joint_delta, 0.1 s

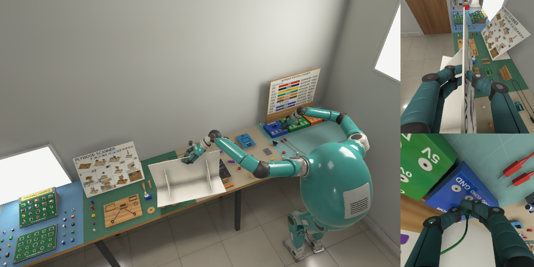R joints 92 51 -54 98 68 -72 -78, 615 -54 891, 40 33 -86, -77 63 -11, 0, tips 0 -8 144, 12 -4 141, -12 11 147. L joints 80 135 -53 72 -103 73 -40, 287 850 1217, 15 77 -62, 98 -18 2, 0, tips 0 5 145, 12 -11 145, -12 -6 145. Torso joints 397. Base. Camera -740 1019 2305, 73 -20 -66, -33 -94 -8

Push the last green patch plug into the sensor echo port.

R497499498498498502499501t500524487i500488492m500466479 L499499503499499502500500t500474483i500520490m500528482 B500500500
